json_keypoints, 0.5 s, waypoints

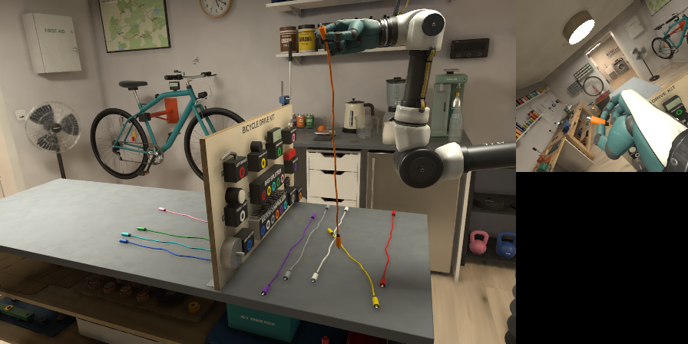R 574 -236 604, 78 59 -20, 62 -78 12, 1, tips 17 34 106, 19 56 108, 7 45 63, -10 43 56, -22 42 51. Base. Camera 668 636 560, 7 -96 -29, -100 -6 -5
{"arm": {"points": [480.2, -306.3, 628.0, 567.6, -227.2, 603.0, 580.7, -243.8, 605.5], "thumb": [17.2, 34.1, 106.4], "index": [18.6, 56.0, 107.8], "middle": [6.6, 44.7, 62.8], "ring": [-10.4, 43.2, 55.5], "little": [-22.0, 41.9, 50.7]}, "base": [0.0, 0.0, 0.000]}

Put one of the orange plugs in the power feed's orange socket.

{"arm": {"points": [481.1, -304.6, 628.1, 568.9, -226.0, 603.0, 581.2, -241.5, 605.4], "thumb": [17.4, 38.1, 104.3], "index": [19.7, 50.6, 104.8], "middle": [6.6, 44.5, 62.6], "ring": [-10.6, 43.5, 55.3], "little": [-21.3, 41.1, 51.4]}, "base": [-29.5, -94.5, 0.151]}
